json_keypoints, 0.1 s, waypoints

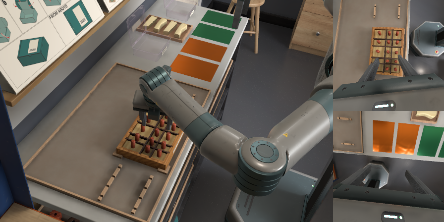R 482 -201 261, 0 0 -100, 0 -100 0, 128. L 567 403 134, 10 -37 -92, -97 -25 0, 70. Base. Camera 251 1202 953, 25 -70 -66, -91 -40 8
{"right": {"points": [482.2, -201.2, 381.1, 482.0, -127.4, 261.0, 481.9, -275.4, 261.3]}, "left": {"points": [554.7, 448.2, 244.4, 523.4, 391.8, 133.6, 610.6, 414.8, 134.0]}, "base": [0.0, 0.0, 0.000]}

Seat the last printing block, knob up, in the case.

{"right": {"points": [481.8, -201.5, 380.6, 481.7, -127.6, 260.6, 481.6, -275.6, 260.6]}, "left": {"points": [529.3, 406.1, 284.5, 490.4, 377.5, 165.8, 577.3, 400.5, 165.8]}, "base": [0.0, 0.1, -0.001]}
